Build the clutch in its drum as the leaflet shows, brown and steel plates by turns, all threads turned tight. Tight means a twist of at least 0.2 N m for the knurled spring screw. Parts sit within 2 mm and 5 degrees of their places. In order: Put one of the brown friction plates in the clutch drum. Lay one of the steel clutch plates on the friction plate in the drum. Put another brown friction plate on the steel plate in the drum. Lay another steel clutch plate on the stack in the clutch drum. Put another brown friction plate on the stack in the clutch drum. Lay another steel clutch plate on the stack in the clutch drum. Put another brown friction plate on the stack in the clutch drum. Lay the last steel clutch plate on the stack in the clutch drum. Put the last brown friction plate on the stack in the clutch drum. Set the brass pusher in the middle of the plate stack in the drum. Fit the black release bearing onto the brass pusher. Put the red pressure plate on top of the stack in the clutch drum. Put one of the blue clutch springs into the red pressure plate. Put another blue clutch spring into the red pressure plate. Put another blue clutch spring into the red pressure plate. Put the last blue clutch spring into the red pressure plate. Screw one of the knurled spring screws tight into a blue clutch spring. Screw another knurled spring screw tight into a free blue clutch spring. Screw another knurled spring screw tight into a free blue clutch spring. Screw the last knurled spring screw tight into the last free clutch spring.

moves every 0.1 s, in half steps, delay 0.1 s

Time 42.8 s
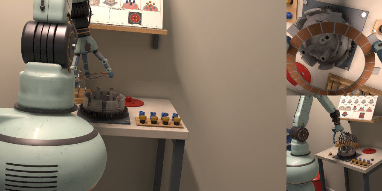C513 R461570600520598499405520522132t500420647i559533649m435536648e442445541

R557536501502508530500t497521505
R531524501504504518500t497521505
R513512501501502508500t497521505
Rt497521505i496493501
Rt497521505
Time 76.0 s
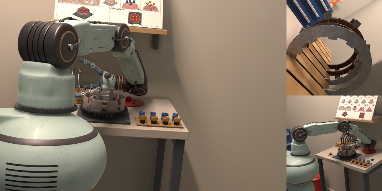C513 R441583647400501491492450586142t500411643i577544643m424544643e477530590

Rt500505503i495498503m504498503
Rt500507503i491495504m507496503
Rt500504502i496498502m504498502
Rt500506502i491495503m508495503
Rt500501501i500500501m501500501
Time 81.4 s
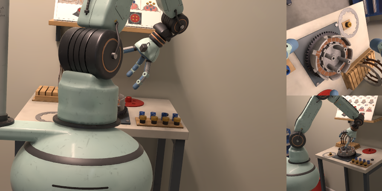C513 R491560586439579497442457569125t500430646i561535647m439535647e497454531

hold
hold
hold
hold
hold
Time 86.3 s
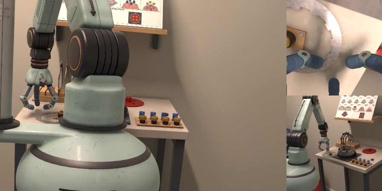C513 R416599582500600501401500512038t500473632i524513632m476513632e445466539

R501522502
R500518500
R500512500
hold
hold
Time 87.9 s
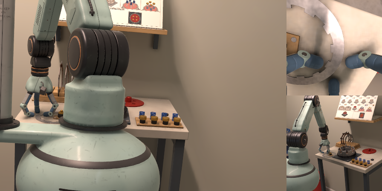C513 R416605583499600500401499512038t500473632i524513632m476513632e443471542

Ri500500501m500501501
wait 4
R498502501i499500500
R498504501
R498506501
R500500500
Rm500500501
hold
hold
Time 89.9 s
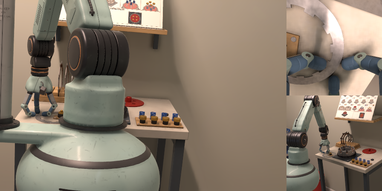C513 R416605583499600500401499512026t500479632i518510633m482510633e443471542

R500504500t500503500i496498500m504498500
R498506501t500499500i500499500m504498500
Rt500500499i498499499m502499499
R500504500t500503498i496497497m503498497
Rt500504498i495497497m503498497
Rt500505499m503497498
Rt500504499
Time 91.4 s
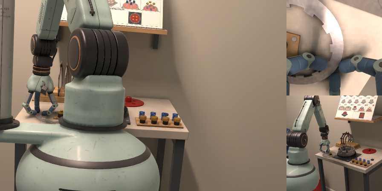C513 R416603583494600501401494512018t500479632i513509632m487508632e445469541

R509468496503498527500
R511470495503496527500
R513470494501496528500i500496498m501496498
R513470494501494528500
R513472494501494528500
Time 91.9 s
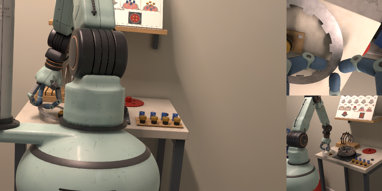C513 R418595581470595503405470509018t500479633i513508632m487508632e456461538

R515474494501494528500
R517474495501494526500t500505497i500495499m500496499
R519474494501494526500
R520476496501494528500
R522478495501494528500
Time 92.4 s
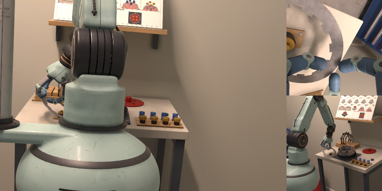C513 R421587580447585502415447504019t500479633i513508632m487508632e465458538

R522478495499494527500t500506497i499495498m504500498
R524480496499494527500
R525482498501494526500
R525482498500494529500
R527482497499494527500
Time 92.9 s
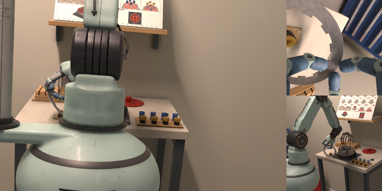C513 R427580579427568499432427499016t500480632i513510632m490506630e474460541

R527484497499494527500
R527486497499494527500
R528488499499494527500
R529490500499494527500
R529492500497494528500
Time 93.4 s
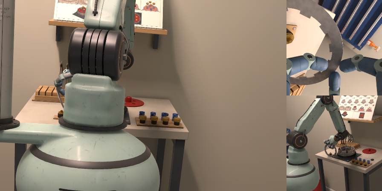C513 R434575578412548495452412497016t500480632i514509632m491506629e484466547

R529494500497496528500
R531494501497496528500
R532494503496496526500
R528490503497498523500
R525484502499500522500
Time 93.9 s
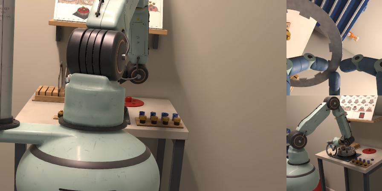C513 R442572578403524490476403498016t500481632i514509632m491506629e493477554

R521476502497500519500
R516472502498500516500
R512470501499500512500
R510470502500500509500
R507476501499500507500
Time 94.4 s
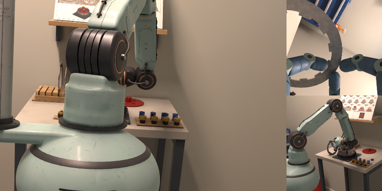C513 R447565578401508489492400499016t500481632i514509632m491506629e498480556

R504484500
R503492501501500502500
R502498499501500502500
R500500500
hold
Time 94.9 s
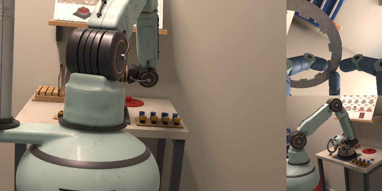C513 R448562579401504489496400499016t500481632i514509632m491506629e499479555

hold
R500498500
R500494500
R501486502
R499480503
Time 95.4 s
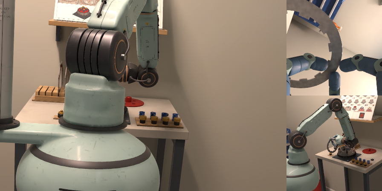C513 R448561579401504489496400500016t500481632i514509632m491506629e499479555

R500474504
R500466504
R500462504
R501458506
R504460509
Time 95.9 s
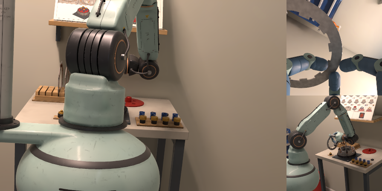C513 R448553580401504489496400500016t500481632i514509632m491506629e497473551

R509466511
R515474515
R521478517
R527486521
R532492523
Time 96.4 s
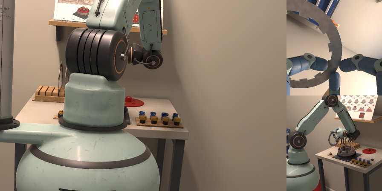C513 R451545583401504489496400500016t500481632i514509632m491506629e497469547

R535496524501500502500
R537496523
R537496525
R537496525
R537498525
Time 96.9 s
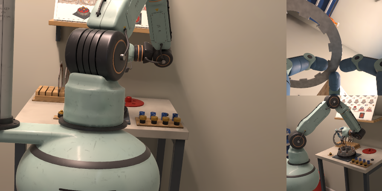C513 R461543589401504489496400499016t500481632i514509632m491506629e502472549

R537498525
R537498525
R537496523
R534496522
R531498521
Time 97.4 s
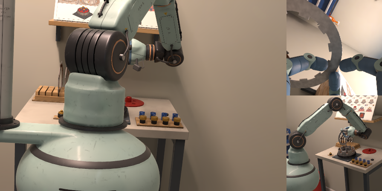C513 R471543596401504489496400499016t500481632i514509632m491506629e507477550

R525498517
R519498513
R513498510
R507500506
R503500503
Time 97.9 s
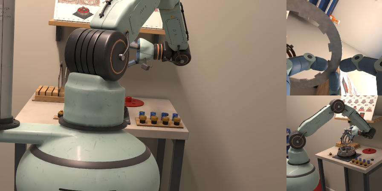C513 R478542600401504489496400499016t500481632i514509632m491506629e510481552

hold
hold
R499502498
R500504496
R500508496500498500500
R499510494500496500500
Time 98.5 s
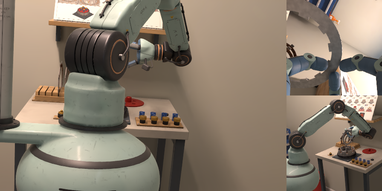C513 R478542601401504489497400499016t500481632i514509632m491506629e511481552

R499512494
R500512496500498500500
R501510497
R499508498
R500504500
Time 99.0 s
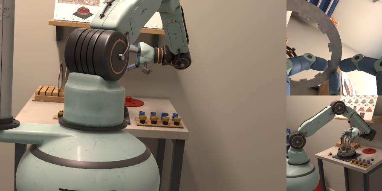C513 R478545599401503487497400499016t500481632i514509632m491506629e511483553

hold
hold
hold
hold
hold
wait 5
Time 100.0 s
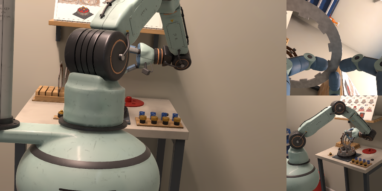C513 R478546599401503487497400499016t500481632i514509632m491506629e511483553

hold
R500502500
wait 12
R500502500
hold
hold
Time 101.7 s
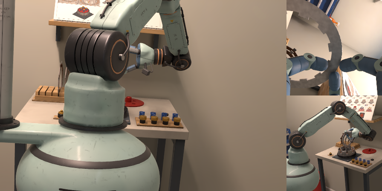C513 R478546599401503487497400499016t500481632i514509632m491506629e511484553

hold
hold
hold
hold
hold
R500502500
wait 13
R500502500
hold
hold
hold
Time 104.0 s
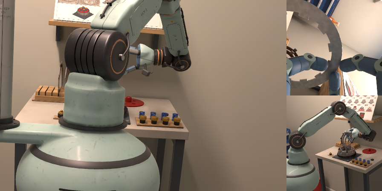C513 R478547599401503487497400499016t500481632i514509632m491506629e511484553

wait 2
R497500499500500496500
R490500498500500491500
R481500497502500484500
R475502498503500477500
R470502496504498474500
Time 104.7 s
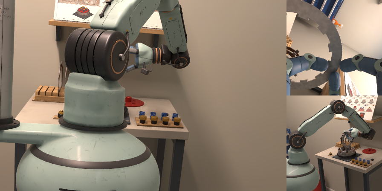C513 R476547599401510487490400499016t500481632i514510632m491506629e509481552

R470502496503498472500
R471504498503500472500
R471506498503500472500
R471508498503500472500
R471510498503500472500
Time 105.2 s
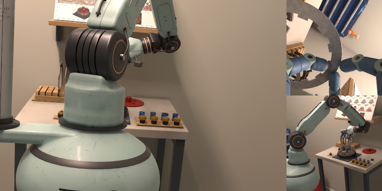C513 R468549598407535487466406496016t500481632i514510632m491506629e501470547

R471510498503500472500
R472512497502500471500
R472512497503500472500
R473514499503500472500
R475516498503500472500
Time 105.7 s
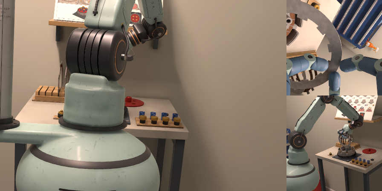C513 R460553597419558488443418494016t500481632i514509633m491506629e492461541

R475516498505500472500
R475518498505500472500
R477520497503500472500
R479522496502500471500
R479522496502500471500
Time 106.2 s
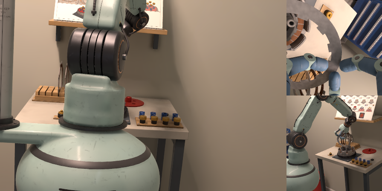C513 R455558597435575491425434491016t500481632i514509633m491506629e484456536

R479524498503500472500
R481526497503500472500
R484526498503500472500
R484524498503500472500
R486526498503500472500
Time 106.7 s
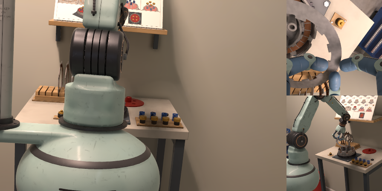C513 R450566596459591493409459490016t500481632i515509633m491506629e476454534

R487528499503500472500
R488530499503500472500
R488530499503500472500
R491530500503500472500
R493530499503500472500
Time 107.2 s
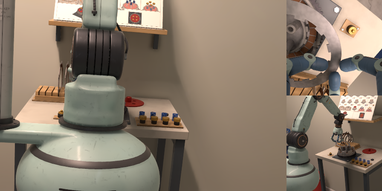C513 R447573596482598495402481490016t500481632i515509633m491506629e469456535

R496530500503500472500
R497530499503500472500
R497530499503500472500
R497528499504500474500
R500520500503500481500
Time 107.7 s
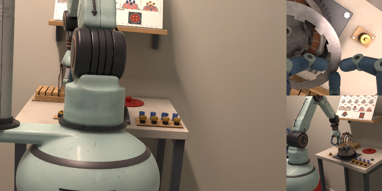C513 R447581596508600498401507489016t500481632i515509633m491506629e460460538

R500512500501500488500
R500506500
hold
hold
hold
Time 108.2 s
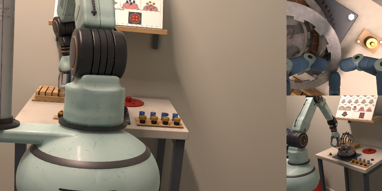C513 R447586596520598499403520490016t500481632i515509633m491506629e457463540

R500500500497500499500
R500500500495500498500
R500500500493500499500
R500500500494502501500
R503500501496502500500
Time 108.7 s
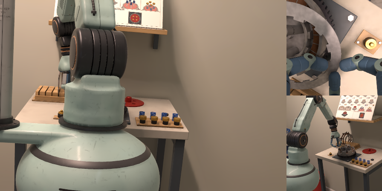C513 R447586596521598496403520489016t500481632i515509633m491506629e456464541

R504498500
R504498500
R504498498
R504498498
R504498500
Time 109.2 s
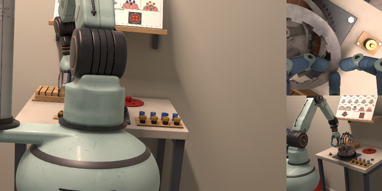C513 R448585596521598494403520489016t500481632i515509633m491506629e457464542

R504500500
R504500500
R504498500t500503498i496494496
R504498500
R504498498
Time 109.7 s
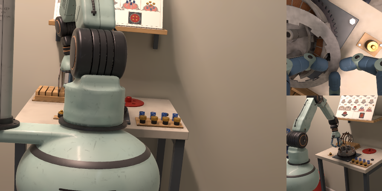C513 R449585596521598494403520489016t500481632i515509633m491506629e457464541

hold
hold
hold
R500502500
R500506500t500502499i496496497
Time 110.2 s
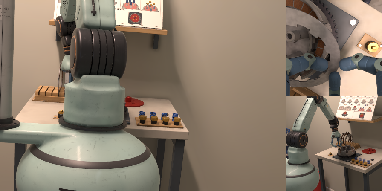C513 R449585595521598494403520489016t500481632i516508633m491506629e458463541

Rt500501500i499499499
Rt500499500i501501500m499501500
Rt500497500i502501500m498501500
Rt500498500m495503501
Rt500500501m494503502
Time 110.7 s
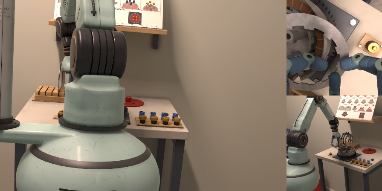C513 R449586595521598494403520489019t500479632i517509633m489507629e458464542

Rt500497500i504503500m491504502
Rt500497500m493503502
hold
hold
Rm499501501
hold
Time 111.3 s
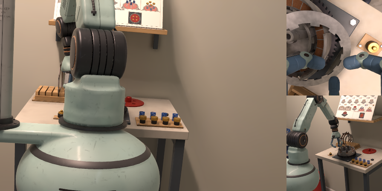C513 R449586595521598494403520489032t500476632i521512633m480512633e458464542

hold
R500496500
R498490501
R496480502
R495474502
R494470501
R492468501
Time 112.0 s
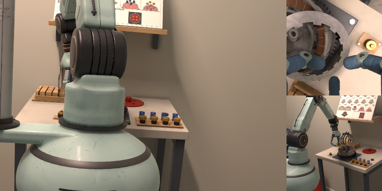C513 R449582596521598494403520489032t500476632i521512633m480512633e458462540

R493468503
R495472502
R496480500
R496486502
R498494501
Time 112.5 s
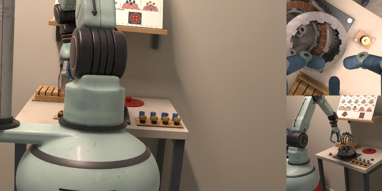C513 R447575596521598494403520489032t500476632i521512633m480512633e458459537

hold
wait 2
Rt500496502i503502502m496502502
Rt500477510i520512511m479512511
Rt500445509i548528510m452528510
Rt500430496i560535498m440535498
